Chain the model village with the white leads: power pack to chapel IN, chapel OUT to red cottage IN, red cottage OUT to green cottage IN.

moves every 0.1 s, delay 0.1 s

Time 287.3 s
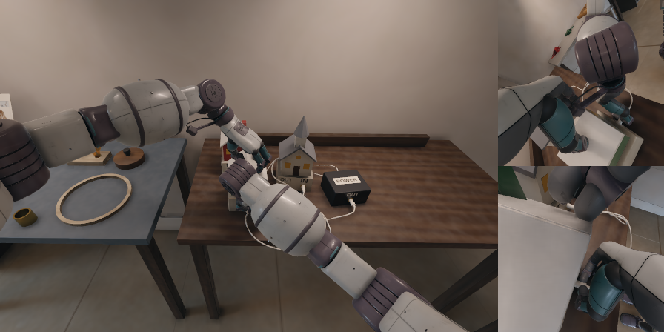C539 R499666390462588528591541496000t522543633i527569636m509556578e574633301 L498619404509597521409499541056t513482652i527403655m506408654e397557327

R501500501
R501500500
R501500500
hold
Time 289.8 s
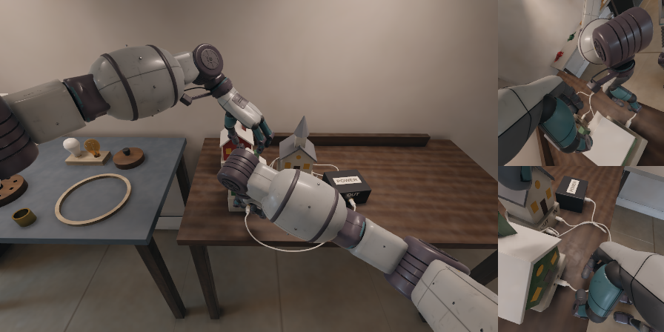C539 R501649376462588528591541496014t524534633i526582635m509554592e590618310 L498599403509598519410500543063t521484653i530400655m506401654e397546327

hold
R500501500
hold
R500502499 L501503500
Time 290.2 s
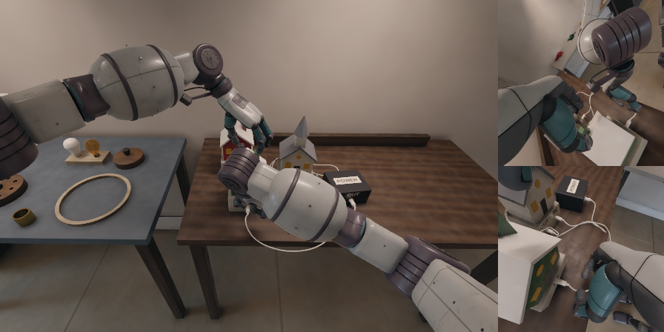C539 R501649376461588528591541496014t524534633i526582635m509554592e591617310 L498599403509598519410500543063t521484653i530400655m506401654e397546327

R500503499 L501503499
hold
hold
hold
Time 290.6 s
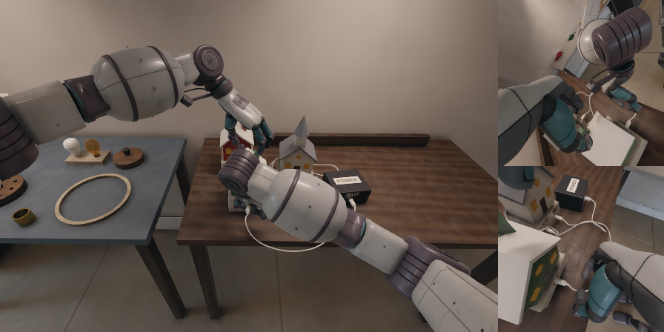C539 R501650376461588528591541496014t524534633i526582635m509554592e591618310 L498600403509598519410500543063t521484653i530400655m506401654e397546327

R501501498499496499500t500496500i499504500 L500499500
R502501496499492497500t500493500i499508500 L500496500
R504501495499489495500t500490502i499510501 L500493500
R505501494499487493500t499491504i498509504 L500493500
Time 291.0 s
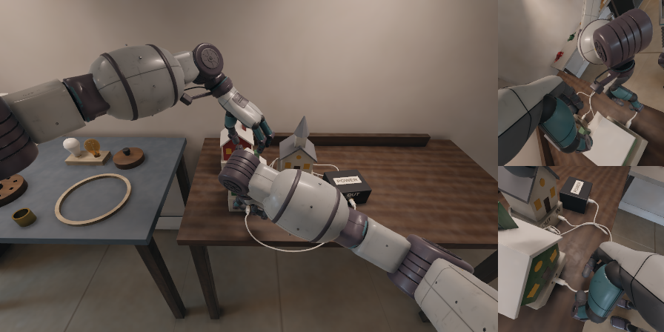C539 R501650375462589525592539501019t524531633i525586635m509554592e592617310 L498599403509598519410500543063t521484653i530400655m506401654e397546327

R506501494499485493500 L500493500
R505501493499484493500e512486506 L500492500
R505501492499484492500 L500491500
R506500492499484492500 L500490501
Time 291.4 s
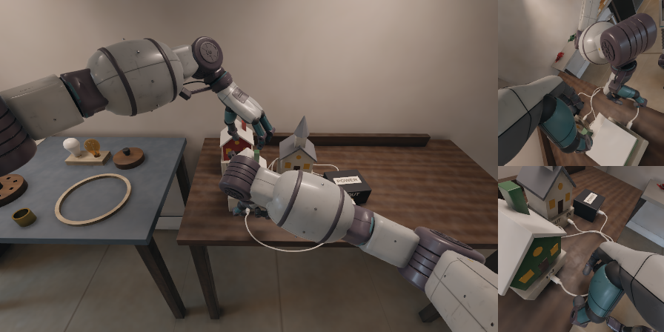C539 R504650372468593515593529523032t523522637i524595639m509554592e596612312 L498595403509598519410500543063t521484653i530400655m506401654e397544327

R506501492500484492500 L500490501
R506500492501484493500 L500490500
R506501491501484493500 L500490500
R506500490501484493500e513486502 L500490500
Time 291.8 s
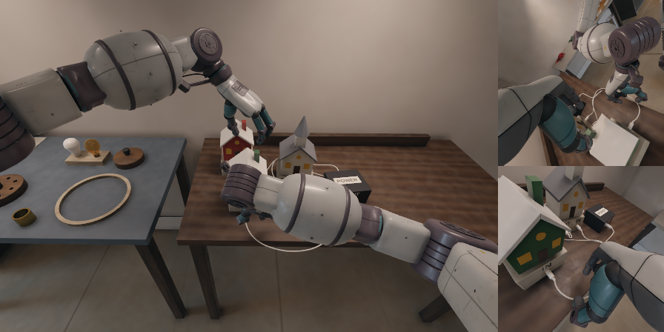C539 R507650368476597508587518545032t523522637i524595639m509554592e601607314 L498590403509598519410500543063t521484653i530400655m506401654e397543327

R507500490501484493500e514485502 L500490500
R508500489502484493500 L500491500
R509500487502484493500 L500493500
R510499486502484493500 L500491500e499492500
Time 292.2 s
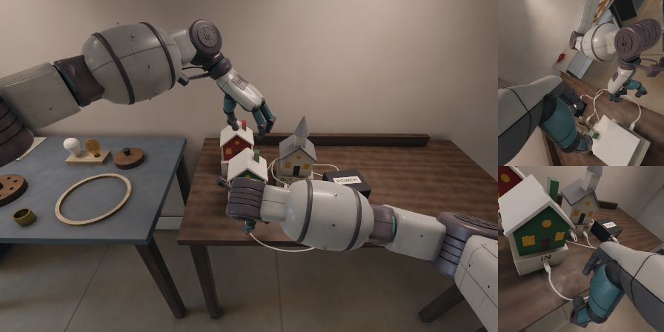C539 R510651363485599506575507565032t523522637i524595639m509554592e607602315 L498586403509598519410500543063t521484653i530400655m506401654e397541327

R512499484502484493500 L500491500
R513500481502485493500 L500493500
R515500479502486493500e521487493 L500494500
R515499479501487494500e521486492 L500493500
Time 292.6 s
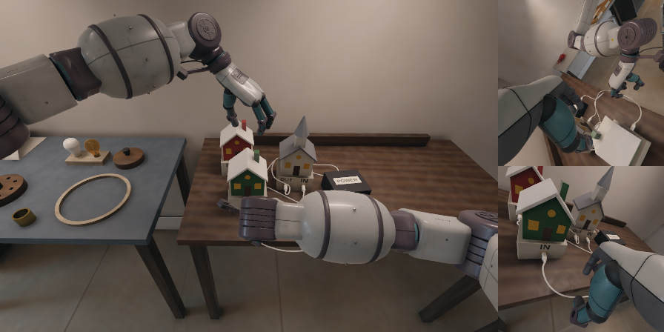C539 R516650356494600507559498581032t523522637i524595639m509554592e615597313 L498582403509598519410500543063t521484653i530400655m506401654e397538327

R515499481500490495500e520489491 L500494500
R513500483500492496500e516493492 L500496500
R508501489e510496496 L500498500
Re503498499
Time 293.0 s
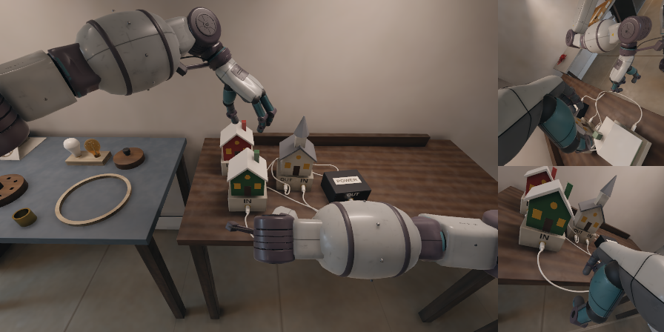C539 R522650348500600508546493589032t523522637i524595639m509554592e623592309 L498580403509598519410500543063t521484653i530400655m506401654e397537327

L499499501
hold
hold
hold
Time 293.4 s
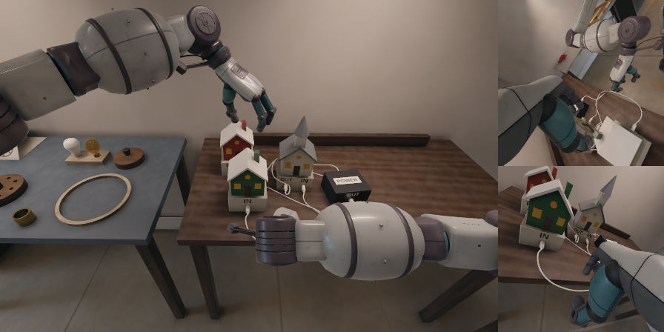C539 R522650348500600508546493589032t523522637i524595639m509554592e624592309 L498580403509598519410500543063t521484653i530400655m506401654e397537327

R500499500
R500499500 L500499500
R500499500
hold
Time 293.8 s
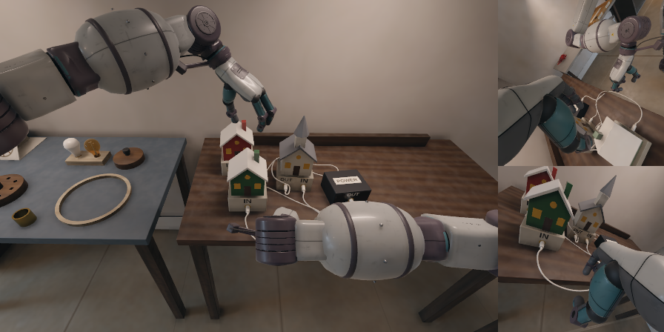C539 R522649348500600508546493589032t523522637i524595639m509554592e623592309 L498580403509598519410500543063t521484653i530400655m506401654e397537327

hold
hold
hold
hold
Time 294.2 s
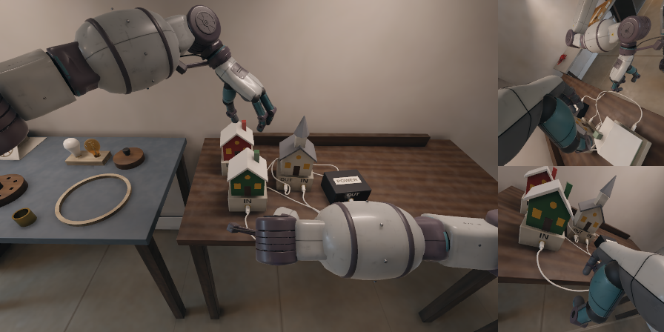C539 R522649348500600508546493589032t523522637i524595639m509554592e624592309 L498580403509598519410500543063t521484653i530400655m506401654e397537327

hold
hold
hold
hold
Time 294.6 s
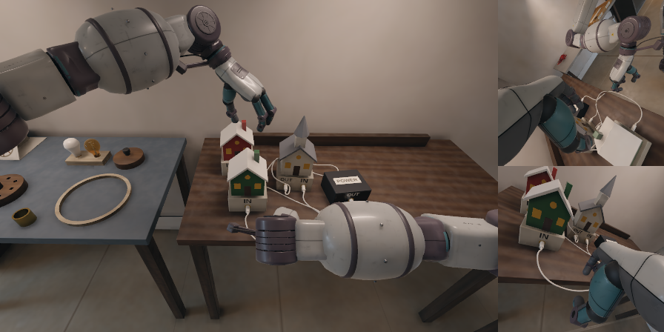C539 R522649348500600508546493589032t523522637i524595639m509554592e624592309 L498580403509598519410500543063t521484653i530400655m506401654e397537327

done
